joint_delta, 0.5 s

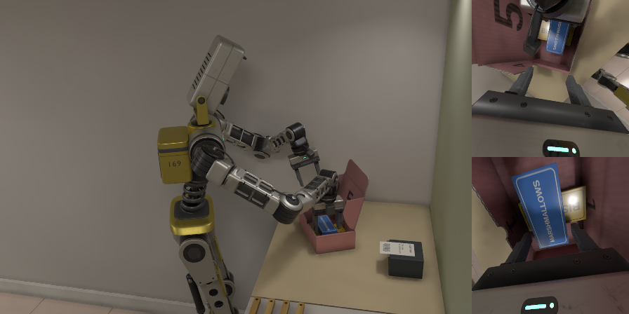R joints 57 22 -71 79 60 -89 -41, 483 -100 859, 0 0 -100, 100 6 0, 78. L joints 52 13 -51 105 44 -111 -25, 447 23 1004, 25 -11 -96, -97 -4 -25, 65. Torso joints 475. Base. Camera 47 -1762 1897, 6 92 -39, 99 -9 -6

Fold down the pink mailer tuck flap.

R462680601721619494505527 L771413364228567599500500 B500500500
